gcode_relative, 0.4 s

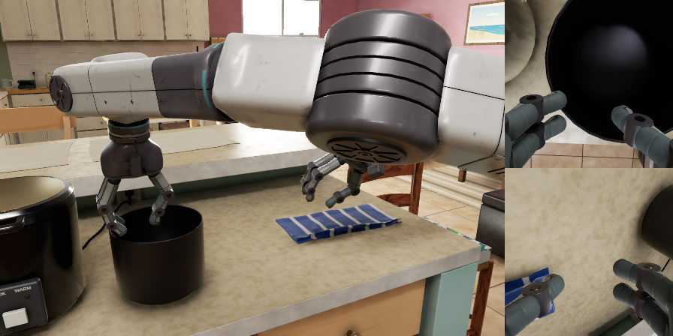R 561 359 1063, 34 47 -81, 0 87 50, 41, tips 0 -30 145, 12 29 147, -12 29 147. L 586 710 1072, 17 0 -99, 0 -100 0, 38, tips 0 28 146, 12 -27 147, -12 -27 147. Camera -46 779 1341, 87 -39 -29, -41 -91 -2

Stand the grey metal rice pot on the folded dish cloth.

T1 G91 G1 X0.0 Y-0.1 Z0.0
T2 G91 G1 X0.9 Y9.3 Z4.5 A0.4 B0.0 C9.9 S38.2
